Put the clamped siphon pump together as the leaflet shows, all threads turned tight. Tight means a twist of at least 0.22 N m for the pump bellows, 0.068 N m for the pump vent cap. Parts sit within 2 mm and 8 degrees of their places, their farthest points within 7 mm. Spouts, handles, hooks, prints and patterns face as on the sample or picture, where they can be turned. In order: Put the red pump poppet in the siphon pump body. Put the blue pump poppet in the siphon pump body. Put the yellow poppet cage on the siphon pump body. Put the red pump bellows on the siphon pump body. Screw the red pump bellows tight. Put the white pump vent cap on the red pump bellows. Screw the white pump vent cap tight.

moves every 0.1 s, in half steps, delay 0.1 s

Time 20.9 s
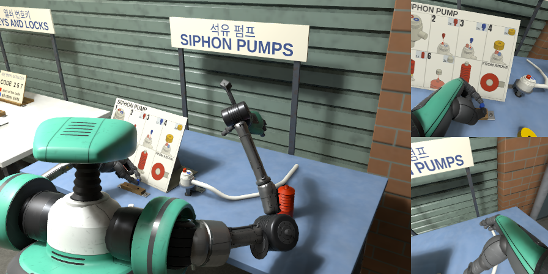C526 R522635535468571563590500545096t515488623i521606624m504606625r487607622l472604602e538673452 L432683545567571480472500404001t515465625i516441625m507456566r490459559l478459554e323686497

L575428494
L585436493500498500500e598506574
L591446491e605500567
L593462492e602496555
L589476493502498500500
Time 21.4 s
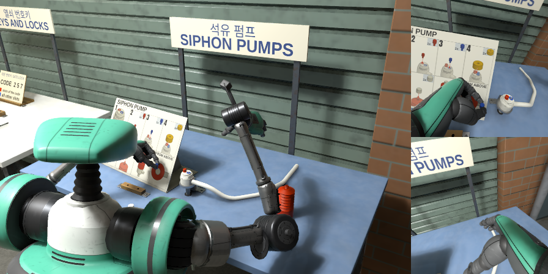C526 R522635535468571563590500544096t515488623i521606624m504606625r487607622l472604602e538673452 L453668543567572481473500404001t515464624i516441625m507456567r490459560l478460554e347686515

L575492494
L555498494
L532502497500498498500t501495499i501505499
Lt501496499m500500501
hold
